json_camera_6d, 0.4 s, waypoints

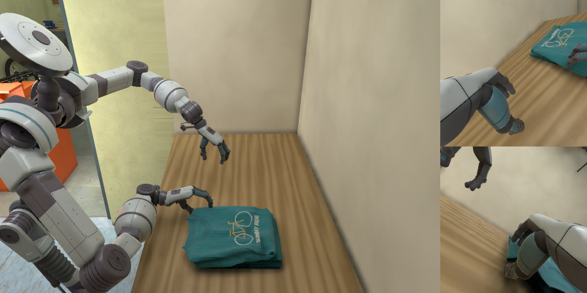R -77 268 1478, 70 63 35, 72 -61 -33, 62, tips 21 17 153, 30 99 155, 6 99 155. L -32 59 1648, 1 88 48, -94 -16 30, 72, tips 21 -12 153, 30 -104 155, 6 -104 155. Base. Camera 994, -1 -88 -48
{"right": {"position": [-0.077, 0.268, 1.478], "rotation": [-0.005, -0.481, 0.877, 0.718, -0.612, -0.332], "gripper": 0.062, "thumb": [0.021, 0.017, 0.153], "index": [0.030, 0.099, 0.155], "middle": [0.006, 0.099, 0.155]}, "left": {"position": [-0.032, 0.059, 1.648], "rotation": [-0.341, 0.457, -0.821, -0.940, -0.157, 0.303], "gripper": 0.072, "thumb": [0.021, -0.012, 0.153], "index": [0.030, -0.104, 0.155], "middle": [0.006, -0.104, 0.155]}, "base": [0.000, 0.000, 0.000]}

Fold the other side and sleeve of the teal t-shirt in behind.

{"right": {"position": [-0.043, 0.268, 1.477], "rotation": [-0.006, -0.482, 0.876, 0.718, -0.612, -0.332], "gripper": 0.062, "thumb": [0.021, 0.018, 0.153], "index": [0.030, 0.098, 0.155], "middle": [0.006, 0.099, 0.155]}, "left": {"position": [-0.032, 0.059, 1.648], "rotation": [-0.341, 0.457, -0.821, -0.940, -0.157, 0.303], "gripper": 0.072, "thumb": [0.021, -0.011, 0.153], "index": [0.030, -0.104, 0.155], "middle": [0.006, -0.104, 0.155]}, "base": [0.000, 0.000, 0.000]}
